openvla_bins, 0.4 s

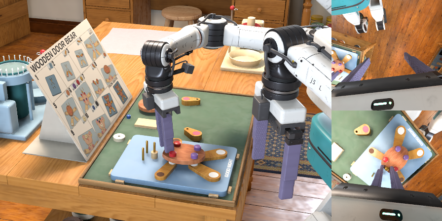R 3 89 1437, 10 87 48, 37 42 -83, 23. L 203 118 1054, -1 89 45, 21 44 -87, 128. Camera 1601, 1 -89 -45

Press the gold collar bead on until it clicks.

129 123 125 124 124 136 57 128 128 128 128 128 128 255
